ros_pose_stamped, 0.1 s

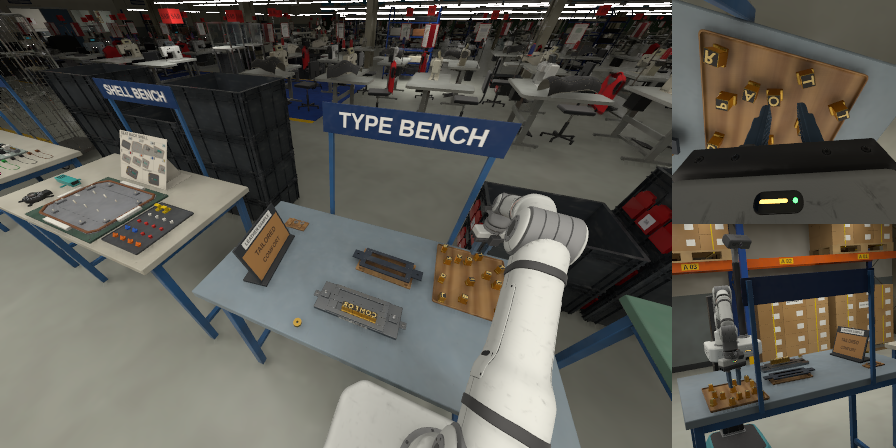R 756 -104 83, -1 0 -100, 34 -94 0, 32. Base. Head 23 42. Camera 1 182 753, 68 29 -67, 39 -92 0
pose: {position: {x: 0.7565, y: -0.1038, z: 0.0826}, orientation: {x: -0.985, y: -0.173, z: 0.002, w: 0.002}}
gripper: {position: 0.0324}
base: {forward: 0.0000, left: 0.0000, turn_left: 0.000}
head: {pan: 0.400, tilt: 0.733}

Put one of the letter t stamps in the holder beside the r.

pose: {position: {x: 0.7889, y: -0.1261, z: 0.0712}, orientation: {x: -0.971, y: -0.241, z: -0.002, w: 0.002}}
